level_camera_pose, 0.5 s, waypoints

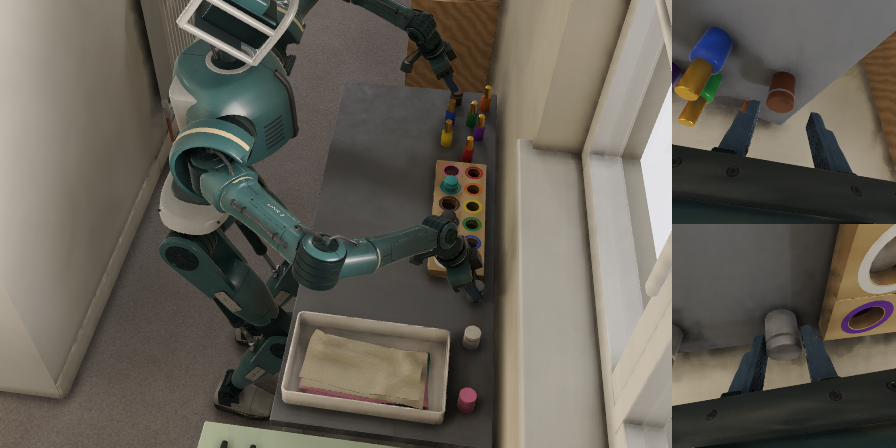R 306 1365 1032, 47 88 0, 0 0 100, 35. L 313 1325 1701, 46 88 8, -16 -1 99, 50. Base. Camera 1399, 0 75 67, 100 0 0
R577841508547588500500500600035 L578831675546588508484499599050 B500500500

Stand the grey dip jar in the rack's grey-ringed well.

R577838508547588500500500600000
